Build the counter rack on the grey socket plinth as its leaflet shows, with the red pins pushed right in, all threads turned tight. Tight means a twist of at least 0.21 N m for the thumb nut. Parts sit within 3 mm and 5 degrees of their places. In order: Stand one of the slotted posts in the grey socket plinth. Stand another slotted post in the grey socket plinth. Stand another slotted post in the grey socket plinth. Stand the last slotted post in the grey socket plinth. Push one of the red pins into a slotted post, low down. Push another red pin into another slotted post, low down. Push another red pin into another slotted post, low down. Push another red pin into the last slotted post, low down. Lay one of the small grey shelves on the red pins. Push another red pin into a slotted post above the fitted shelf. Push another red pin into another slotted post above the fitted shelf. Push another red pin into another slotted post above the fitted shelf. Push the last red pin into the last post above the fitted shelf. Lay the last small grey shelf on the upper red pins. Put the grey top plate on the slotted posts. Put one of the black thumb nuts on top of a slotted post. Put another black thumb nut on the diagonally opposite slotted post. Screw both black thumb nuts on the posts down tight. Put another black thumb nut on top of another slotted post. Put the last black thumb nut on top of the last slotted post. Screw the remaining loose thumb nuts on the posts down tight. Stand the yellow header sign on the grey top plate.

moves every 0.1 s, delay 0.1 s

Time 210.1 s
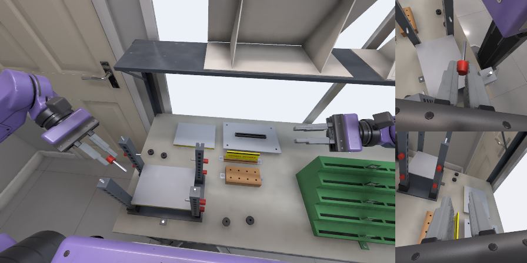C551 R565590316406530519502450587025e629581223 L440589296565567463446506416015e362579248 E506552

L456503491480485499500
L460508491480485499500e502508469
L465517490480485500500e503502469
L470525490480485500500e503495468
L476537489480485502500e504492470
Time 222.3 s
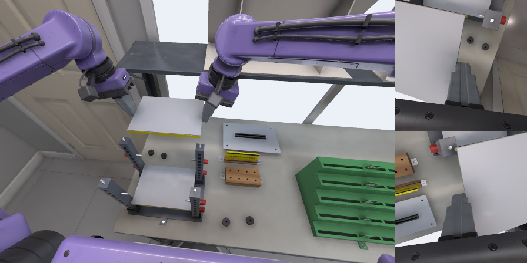C551 R501587329475597503404475510000e574518271 L447587335525597498404525510000e375553278 E506552

B472500500
B457500499
B446500498
B439500498
B437500498
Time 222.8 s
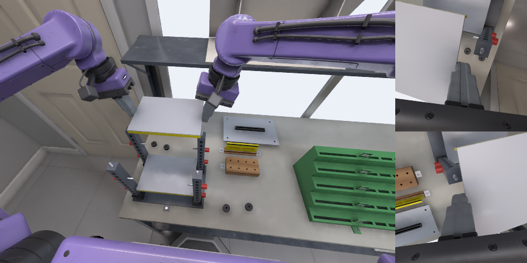C551 R501587329475597502404475510000e574518270 L447587334525597498404525510000e375553278 E506552

B441500499
B450500499
B463500500
B479500500
hold
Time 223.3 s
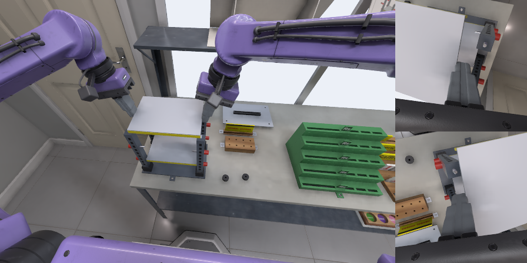C551 R501586330475597503404475510000e574518272 L447587335525597499404525510000e376553280 E506552

hold
hold
hold
hold
hold
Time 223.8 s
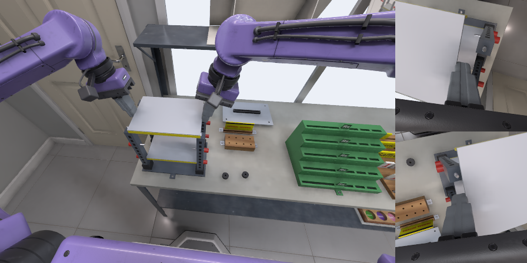C552 R501587329475597502404475510000e574518270 L447587334525597498404525510000e375553277 E506552

hold
hold
hold
hold
hold
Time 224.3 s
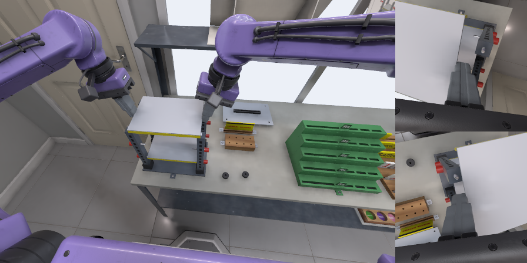C551 R501587329475597502404475510000e574518270 L447587334525597498404525510000e375553278 E506552

hold
hold
R495507514 L498507514
R491515526 L495515526
R490523531 L494522532
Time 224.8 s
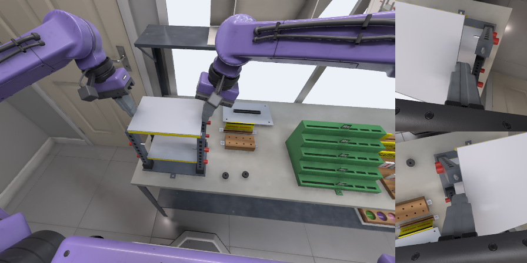C551 R500587330475597503404475510000e574519271 L447587335525597498404525510000e375553279 E506552

R491524528 L495524528
R494517517 L498517518
R497508507501501501500
hold
hold
